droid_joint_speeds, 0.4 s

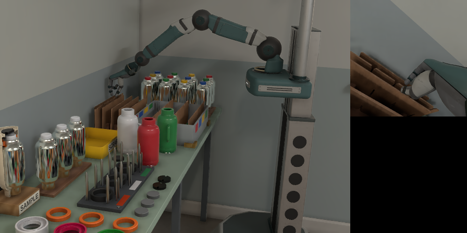R joints 9 64 67 5 6, 809 -97 149, 14 5 -99, 96 -24 13, 1, tips 15 35 124, 16 59 125, 6 44 75. Torso joints 718. Base. Camera 312 2149 689, 8 -96 -27, -100 -9 4

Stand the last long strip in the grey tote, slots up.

[0.00, 0.12, -0.21, 0.09, 0.01, 0.99, 0.000, 0.000, 0.000, 0.000, 0.000, 0.000, 0.000, 0.000, 0.000, 0.000, 0.000, 0.000, 0.000]
